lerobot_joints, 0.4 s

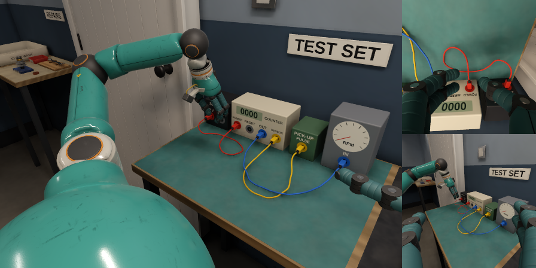R joints 43 66 40 137 117 -57 85, 384 -174 284, 40 91 -7, 92 -40 3, 126, tips 0 -75 146, 12 74 147, -12 74 147. L joints 126 100 -70 118 98 -93 -35, 487 336 136, 30 8 -95, -12 99 5, 28, tips 0 23 145, 12 -22 147, -12 -22 147. Torso joints 341. Base. Camera 16 -255 514, 50 70 -51, 80 -60 -5
{"right_j1.pos": 42.6, "right_j2.pos": 66.1, "right_j3.pos": 39.9, "right_j4.pos": 136.6, "right_j5.pos": 116.7, "right_j6.pos": -57.4, "right_j7.pos": 85.4, "right_grip.pos": 100, "right_thumb_x.pos": 0.0, "right_thumb_y.pos": -74.9, "right_thumb_z.pos": 145.6, "right_index_x.pos": 11.5, "right_index_y.pos": 73.6, "right_index_z.pos": 146.7, "right_middle_x.pos": -11.5, "right_middle_y.pos": 73.6, "right_middle_z.pos": 146.7, "left_j1.pos": 125.7, "left_j2.pos": 99.8, "left_j3.pos": -70.4, "left_j4.pos": 118.2, "left_j5.pos": 97.7, "left_j6.pos": -93.3, "left_j7.pos": -35.4, "left_grip.pos": 22, "left_thumb_x.pos": 0.0, "left_thumb_y.pos": 22.9, "left_thumb_z.pos": 145.3, "left_index_x.pos": 11.5, "left_index_y.pos": -21.9, "left_index_z.pos": 146.7, "left_middle_x.pos": -11.5, "left_middle_y.pos": -21.7, "left_middle_z.pos": 147.0, "t1.pos": 341.2, "forward.pos": 0.0, "left.pos": 0.0, "turn_left.pos": 0.0}

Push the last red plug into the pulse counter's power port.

{"done": true}
